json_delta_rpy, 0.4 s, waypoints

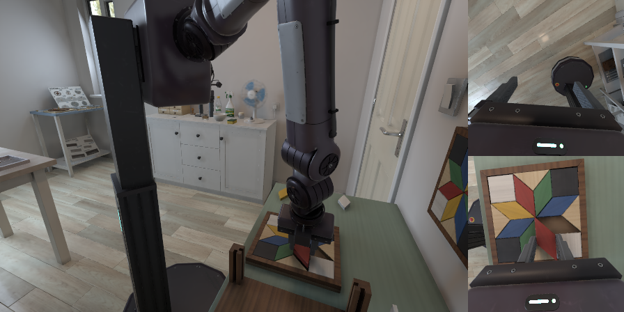R 182 -459 48, 28 19 -94, 57 -82 0, 37. L 339 366 244, 0 0 -100, 0 -100 0, 110. Base. Camera -201 -740 442, 51 79 -34, 84 -54 1

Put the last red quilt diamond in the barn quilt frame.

{"right": {"position": {"x": 0.1, "y": -1.1, "z": -1.7}, "rotation": {"roll": 0.0, "pitch": 0.0, "yaw": -0.1}, "grip": 0.29}, "left": {"position": {"x": 0.5, "y": -0.6, "z": 0.0}, "rotation": {"roll": 0.0, "pitch": -0.1, "yaw": 0.0}}, "base": {"forward": 0.1, "left": 0.2, "turn_left": 0.1}}
